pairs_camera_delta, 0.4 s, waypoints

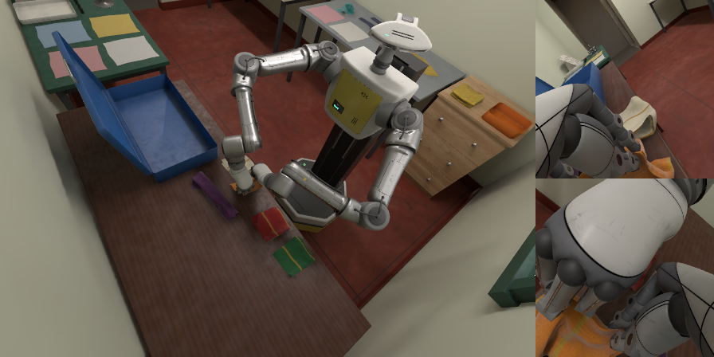R -110 38 1044, -27 35 90, 54 83 -16, 0, tips 17 39 135, 27 52 135, 6 51 135, -11 47 60. L -41 -1 1079, -25 34 90, 48 86 -19, 0, tips 17 -39 135, 26 -54 136, 6 -54 136, -11 -46 60. Base. Camera 1776, 14 -53 -84

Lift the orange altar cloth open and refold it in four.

R: position x=+14 y=+37 z=+12 rotation rx=+6.5 ry=-3.9 rz=+3.3 thumb thumb_x=+2 thumb_y=+16 thumb_z=-5 index index_x=-3 index_y=-7 index_z=-3 middle middle_x=+0 middle_y=-6 middle_z=-4 ring ring_x=+0 ring_y=-1 ring_z=+1 | L: position x=+16 y=+37 z=+13 rotation rx=+7.4 ry=-4.6 rz=+1.3 thumb thumb_x=+2 thumb_y=-18 thumb_z=-6 index index_x=-3 index_y=+8 index_z=-3 middle middle_x=+0 middle_y=+7 middle_z=-4 ring ring_x=+0 ring_y=+0 ring_z=+0 | base forward=+0 left=+0 turn_left=+0.0
